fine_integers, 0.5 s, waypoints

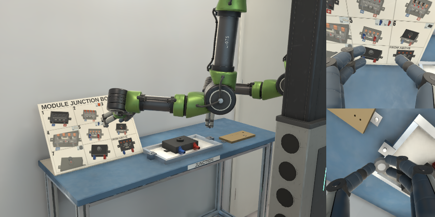R 493 -138 960, 14 -10 -98, -63 76 -17, 16, tips 0 -17 144, 12 16 146, -12 16 146. L 502 404 1061, 82 -3 -57, -3 -100 0, 50, tips 0 34 146, 12 -33 146, -12 -32 147. Base. Camera -659 1017 1434, 78 -58 -24, -60 -80 0
49300,-13838,96021,-10296,28536,-2219,1596,0,-1724,14418,1151,1569,14648,-1152,1595,14624,50171,40439,106087,27742,-480,14430,5002,0,3416,14563,1151,-3346,14640,-1151,-3248,14673,0,0,0

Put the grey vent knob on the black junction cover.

50432,-1702,95792,-20385,20667,-1888,139,0,76,13718,1151,-127,13940,-1151,11,14026,50188,40429,106083,27738,-481,14430,4992,0,3457,14565,1151,-3353,14634,-1152,-3221,14667,-1,-2,1
